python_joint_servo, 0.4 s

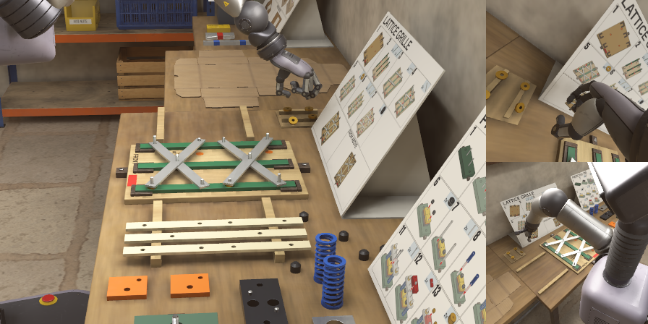R joints 129 -11 -21 93 51 -7 -11, 598 -245 84, 5 8 -100, 83 -56 0, 18, tips 14 18 91, 14 61 92, 6 36 62, -9 34 55. Torso joints 728. Base. Camera -46 -1701 628, 31 86 -40, 94 -33 1
arm.servo_j([2.244, -0.189, -0.359, 1.616, 0.883, -0.128, -0.184])
arm.gripper.move(0.018)
arm.move_thumb(0.014, 0.018, 0.091)
arm.move_index(0.014, 0.061, 0.092)
arm.move_middle(0.006, 0.036, 0.062)
arm.move_ring(-0.009, 0.034, 0.055)
torso.move(0.728)
base.move(0.000, 0.000, 0.000)

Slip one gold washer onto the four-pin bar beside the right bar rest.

arm.servo_j([2.098, -0.229, -0.370, 1.325, 0.777, -0.258, -0.248])
arm.move_index(0.013, 0.061, 0.092)
